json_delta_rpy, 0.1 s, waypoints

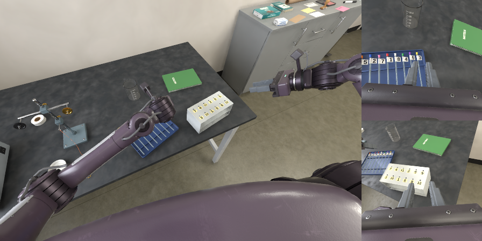R 482 -418 211, 58 55 -61, 63 -77 -10, 30. L 558 -17 121, 69 10 -72, 28 -95 14, 16. Camera 123 -21 635, 54 -14 -83, -25 -97 0

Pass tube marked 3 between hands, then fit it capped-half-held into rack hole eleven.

{"right": {"position": {"x": 12.2, "y": 2.8, "z": -9.1}, "rotation": {"roll": -2.6, "pitch": 5.5, "yaw": 5.2}}, "left": {"position": {"x": -0.5, "y": -19.6, "z": -26.7}, "rotation": {"roll": 5.3, "pitch": 3.9, "yaw": 9.9}}}
